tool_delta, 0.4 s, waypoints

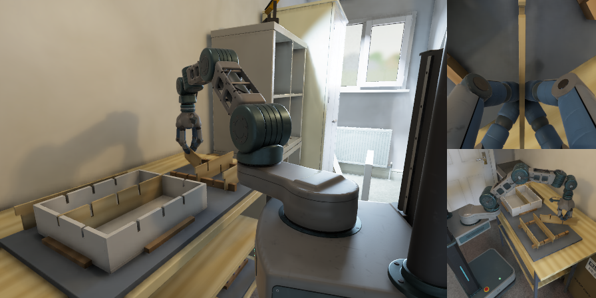R -145 243 1037, 0 100 1, -92 0 40, 6, tips 0 -12 156, 13 0 157, 0 13 156, -12 0 157. Base. Camera 1189, 0 23 97, 100 1 0

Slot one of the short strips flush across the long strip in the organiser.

R516498426500501498494t500522485i466500474m500466474r535500473 B500500500
